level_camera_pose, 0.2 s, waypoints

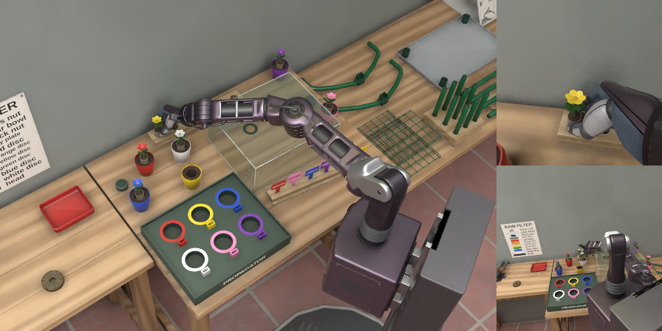R -216 1466 1229, -54 82 -21, -37 -1 93, 11, tips 13 21 105, 13 54 105, 5 37 62, -9 34 55, -18 33 49. Base. Camera 1511, 2 80 60, 100 -3 0
R446866557446582479463499593011t500500500i500500500m500500500r500500500l500500500 B500500500

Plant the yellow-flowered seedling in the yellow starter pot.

R446861557446582480463499593000t500505499i500496499m500500497r500500499l501500498
